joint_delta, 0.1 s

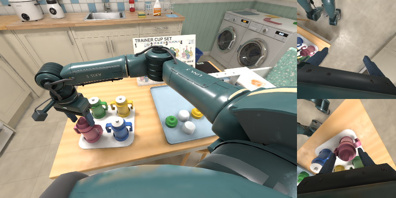R joints 85 7 -90 79 -95 89 -62, 469 33 132, 0 -1 -100, 72 70 -1, 69. L joints 22 108 13 124 -54 108 -142, 262 361 372, 0 0 -100, 0 100 0, 110. Torso joints 350. Base. Head -32 45. Camera 98 -43 530, 60 -37 -71, -53 -85 0

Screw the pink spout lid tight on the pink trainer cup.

R500500500500500500503463 B500500500
